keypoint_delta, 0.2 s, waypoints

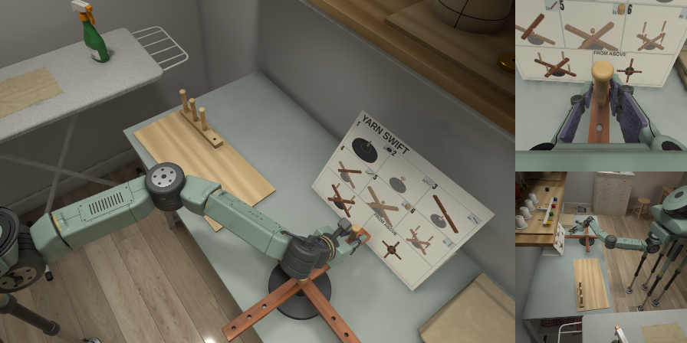R 254 873 443, 65 58 49, 61 -3 -79, 27. Base. Camera 983, 0 80 60, 100 0 0

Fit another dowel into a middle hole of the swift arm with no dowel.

R500500500494500507506500492 B500500500
